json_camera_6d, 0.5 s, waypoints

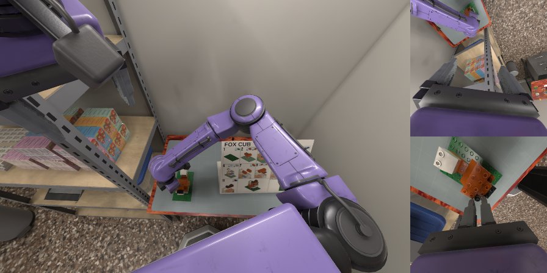R -151 239 641, 0 62 78, 67 58 -46, 15. L -168 -38 205, -22 45 87, -69 56 -46, 94. Base. Camera 756, 0 -63 -78
{"right": {"position": [-0.151, 0.239, 0.641], "rotation": [0.742, -0.524, 0.418, 0.670, 0.580, -0.463], "gripper": 0.015}, "left": {"position": [-0.168, -0.038, 0.205], "rotation": [0.693, 0.697, -0.183, -0.686, 0.560, -0.465], "gripper": 0.094}, "base": [0.000, 0.000, 0.000]}

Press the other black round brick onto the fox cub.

{"right": {"position": [-0.116, 0.138, 0.674], "rotation": [0.986, -0.125, 0.111, 0.166, 0.769, -0.618], "gripper": 0.018}, "left": {"position": [-0.168, -0.038, 0.205], "rotation": [0.693, 0.697, -0.184, -0.686, 0.560, -0.465], "gripper": 0.094}, "base": [0.000, 0.000, 0.000]}
